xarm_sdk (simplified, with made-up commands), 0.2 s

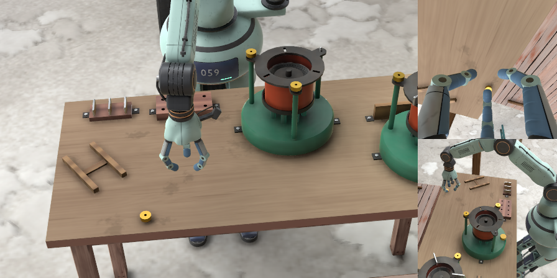R 592 -111 137, -1 0 -100, 99 -11 -1, 44, tips 0 -30 146, 26 15 146, -26 15 146. Base. Camera 1838 -93 1289, -75 2 -66, 8 100 -5
arm.set_servo_cartesian([591.8, -111.0, 137.0, -179.5, -0.1, 83.9])
arm.set_gripper_position(265)
arm.move_thumb(0.0, -30.3, 146.2)
arm.move_index(26.1, 15.1, 146.5)
arm.move_middle(-25.9, 14.9, 146.3)
base.move(0.0, 0.0, 0.0)

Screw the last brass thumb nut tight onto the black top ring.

arm.set_servo_cartesian([606.6, -139.7, 122.0, -179.8, 0.4, 92.9])
arm.move_thumb(0.0, -30.6, 146.2)
arm.move_index(26.2, 15.3, 146.5)
arm.move_middle(-25.7, 15.2, 146.0)
